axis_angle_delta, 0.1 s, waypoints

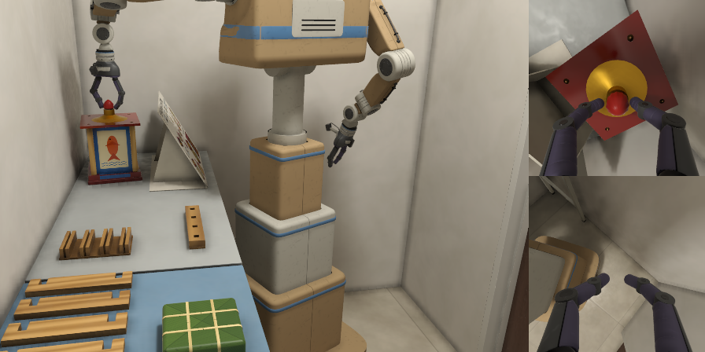R 122 -333 791, 41 -1 -91, 25 -96 12, 21, tips 0 -19 146, 0 19 147. L 457 423 1035, 2 1 -100, 72 69 2, 37, tips 0 27 146, 0 -27 147. Base. Camera -1170 936 1341, 77 -55 -32, -58 -81 2

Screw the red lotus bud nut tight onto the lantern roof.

right position: 0.0 0.0 0.0; rotation: 0.98 -0.16 -0.15 0.1; gripper: 2.1; index: 0.0 0.0 0.0
left position: 0.0 0.0 0.0; rotation: -0.01 0.01 1.00 15.8; gripper: 3.8; thumb: 0.0 -0.1 0.0; index: 0.0 0.0 0.0
